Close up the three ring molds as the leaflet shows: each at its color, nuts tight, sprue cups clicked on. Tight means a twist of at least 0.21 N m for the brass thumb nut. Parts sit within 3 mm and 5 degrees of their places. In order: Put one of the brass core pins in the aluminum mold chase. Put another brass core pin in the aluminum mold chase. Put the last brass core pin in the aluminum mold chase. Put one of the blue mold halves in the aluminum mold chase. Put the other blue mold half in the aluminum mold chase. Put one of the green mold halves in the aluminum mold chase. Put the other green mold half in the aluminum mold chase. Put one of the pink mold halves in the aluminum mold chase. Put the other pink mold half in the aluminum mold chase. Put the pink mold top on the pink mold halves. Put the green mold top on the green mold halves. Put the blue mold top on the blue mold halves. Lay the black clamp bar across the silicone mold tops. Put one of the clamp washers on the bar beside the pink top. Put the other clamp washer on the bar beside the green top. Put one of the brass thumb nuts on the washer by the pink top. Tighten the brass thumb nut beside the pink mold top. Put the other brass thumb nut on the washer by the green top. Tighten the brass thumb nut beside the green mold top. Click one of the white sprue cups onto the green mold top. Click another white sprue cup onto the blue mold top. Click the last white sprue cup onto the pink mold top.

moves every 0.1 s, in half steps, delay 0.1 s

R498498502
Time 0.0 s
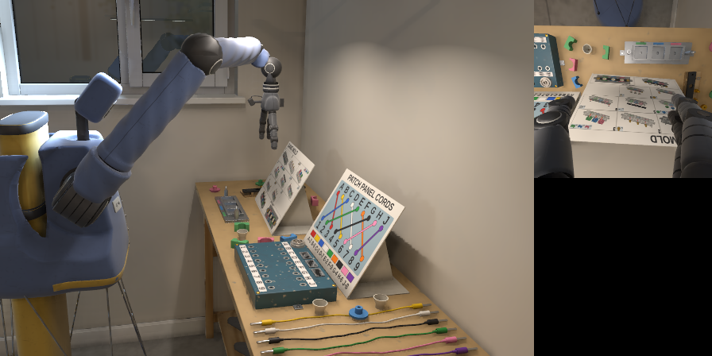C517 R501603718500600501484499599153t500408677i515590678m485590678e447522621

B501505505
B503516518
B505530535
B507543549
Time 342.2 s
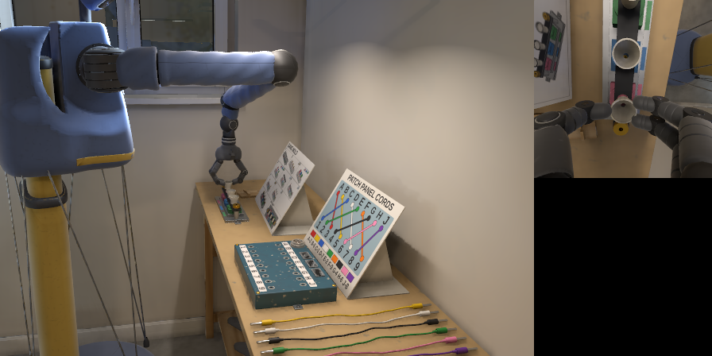C517 R459663771498600500402498479029t500472658i515523660m485524660e506534684

R498502502
R496502502
R496502500
R498502500
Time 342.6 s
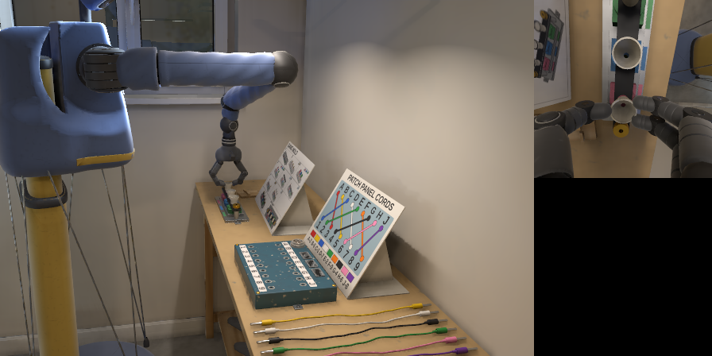C517 R459665771498600500402498479029t500472658i515523660m485524660e506535684

R498504500
R498504500
R498508500
R498512500
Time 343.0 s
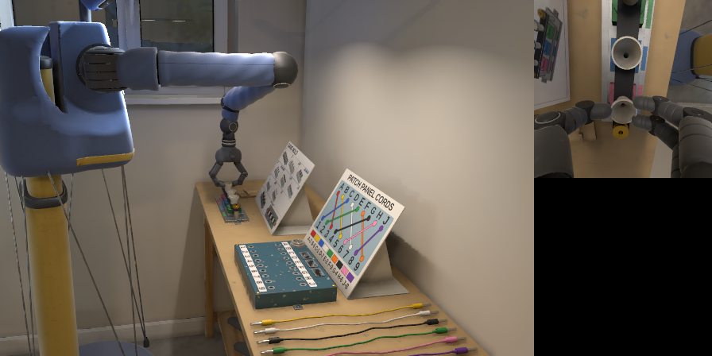C517 R459666771498600500402498479029t500472658i515523660m485524660e506536684

R498512500
hold
R496500502
R496498502
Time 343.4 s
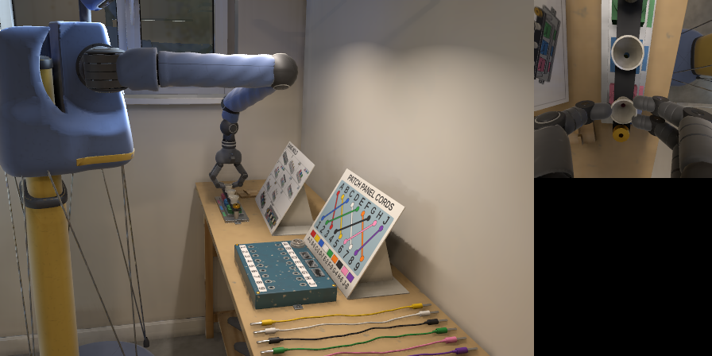C517 R459667771498600500402498479029t500472658i515523659m485524659e506537684

R496496502
R496494502
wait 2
Rt500508497i500493497m500493497
Rt500503499i500497499m500497499
R498494502t500499500i500501500m500501500
Rt500498500i500502500m500502500
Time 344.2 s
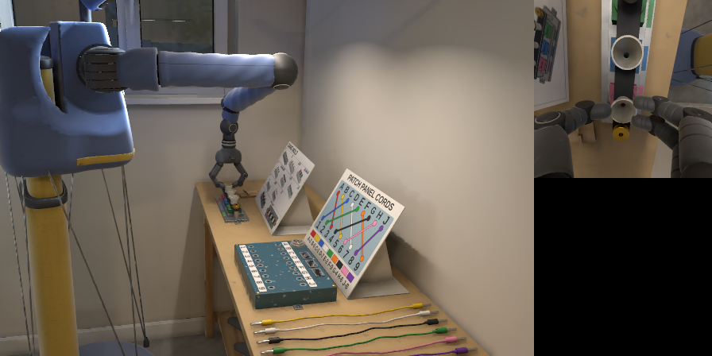C517 R459667771498600500402498479030t500472658i515523660m485524660e506537684

Rt500497500i500503500m500503500
Rt500496500i500503500m500503500
R496498500
Rt500499500i500502500
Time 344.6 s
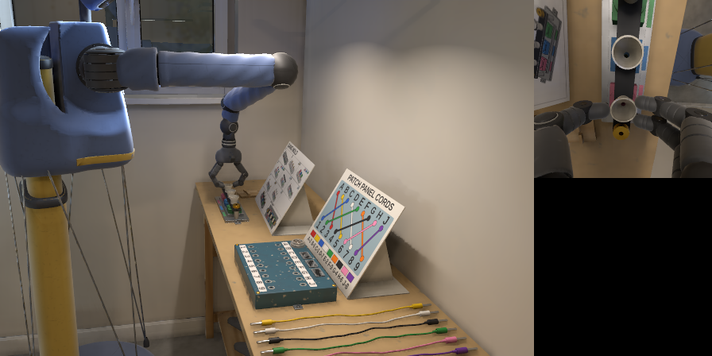C517 R459666771498600500402498479036t500469658i515527660m485527660e506537684

Ri500502500m500502500
Rt500501500
Rt500501500
Ri500501500
R498496500
R498486502
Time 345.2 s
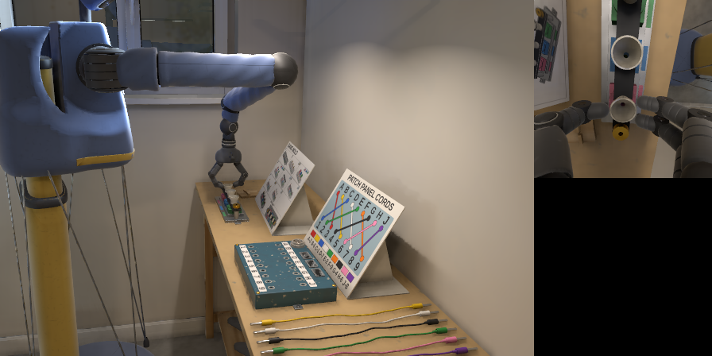C517 R459666771498600500402498479039t500468658i515529660m485530660e506537684

R498476502
R498464498
R498452492
R499444478e503460470
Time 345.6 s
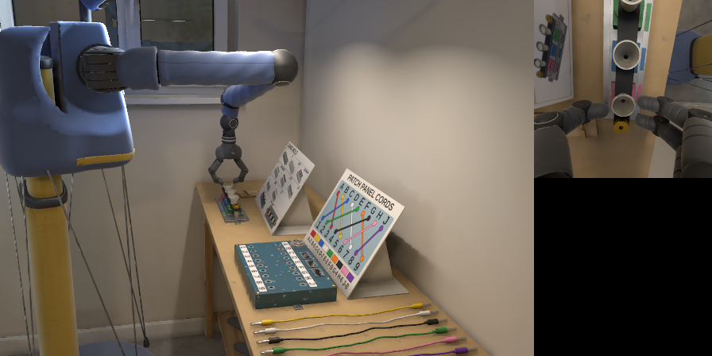C517 R459661771498600500402498479039t500468658i515530660m485530660e506534683

R503442460e505458452
R506436444e504454436
R508432434498500498500
R510432432
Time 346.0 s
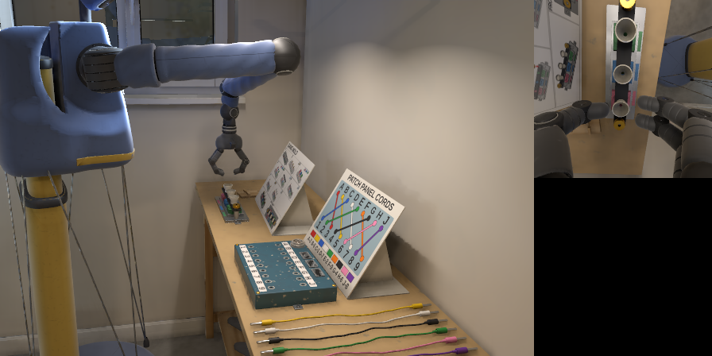C517 R461648761498600501402499479039t500468658i515530660m485530660e507524674

R510440432
R508454436e492442428
R506472444e488438446
R505486454498500498500e495466448
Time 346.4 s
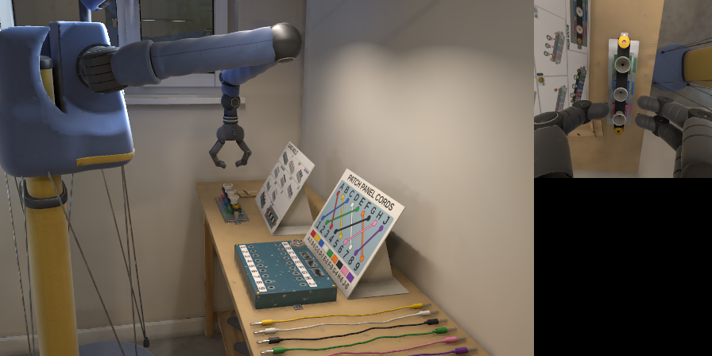C517 R463637746499600501402500479039t500468658i515530660m485530660e506513658

R503496462e499496454
R503502468e501504458
R501502478e501504468
R500500488e499502482
